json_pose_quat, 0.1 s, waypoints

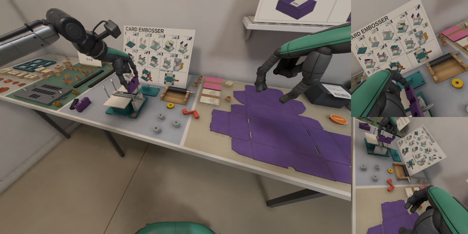R 430 -228 232, 0 0 -100, 87 49 0, 36, tips 15 21 124, 24 72 125, 6 72 125, -10 41 66, -21 39 60. L 629 176 151, -3 -20 -98, -98 20 -1, 47, tips 15 -6 124, 15 -91 126, 6 -45 62, -10 -43 56, -22 -42 51. Base. Head 0 32. Camera 198 0 388, 69 0 -72, 0 -100 0
{"right": {"position": [0.430, -0.228, 0.232], "rotation": [0.001, -0.507, -0.862, -0.001], "gripper": 0.036, "thumb": [0.015, 0.021, 0.124], "index": [0.024, 0.072, 0.125], "middle": [0.006, 0.072, 0.125], "ring": [-0.010, 0.041, 0.066], "little": [-0.021, 0.039, 0.060]}, "left": {"position": [0.629, 0.176, 0.151], "rotation": [0.076, 0.628, -0.772, 0.067], "gripper": 0.047, "thumb": [0.015, -0.006, 0.124], "index": [0.015, -0.091, 0.126], "middle": [0.006, -0.045, 0.062], "ring": [-0.010, -0.043, 0.056], "little": [-0.022, -0.042, 0.051]}, "base": [0.000, 0.000, 0.000], "head": [-0.001, 0.553]}

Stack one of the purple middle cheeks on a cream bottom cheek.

{"right": {"position": [0.429, -0.228, 0.233], "rotation": [0.001, -0.508, -0.861, 0.001], "gripper": 0.037, "index": [0.024, 0.073, 0.126], "ring": [-0.010, 0.040, 0.065]}, "left": {"position": [0.629, 0.176, 0.149], "rotation": [0.079, 0.628, -0.772, 0.064], "gripper": 0.032, "thumb": [0.016, -0.031, 0.122], "index": [0.016, -0.066, 0.125]}, "base": [0.000, -0.001, 0.000], "head": [0.001, 0.553]}
